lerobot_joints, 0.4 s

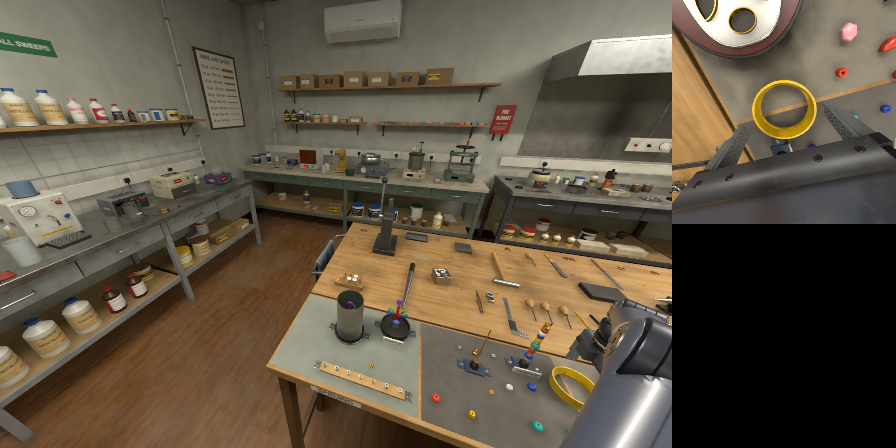R joints 41 59 49 0 73 -125, 519 -399 70, 0 1 -100, -99 10 0, 110. Torso joints 514. Base. Camera 31 173 709, 87 20 -46, 23 -97 0
{"j1.pos": 41.1, "j2.pos": 58.8, "j3.pos": 48.6, "j4.pos": 0.2, "j5.pos": 72.7, "j6.pos": -125.4, "grip.pos": 100, "t1.pos": 513.6, "forward.pos": 0.0, "left.pos": 0.0, "turn_left.pos": 0.0}

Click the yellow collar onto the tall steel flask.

{"j1.pos": 40.9, "j2.pos": 59.3, "j3.pos": 49.5, "j4.pos": 0.2, "j5.pos": 71.3, "j6.pos": -125.2, "grip.pos": 100, "t1.pos": 513.5, "forward.pos": 0.0, "left.pos": 0.0, "turn_left.pos": 0.0}
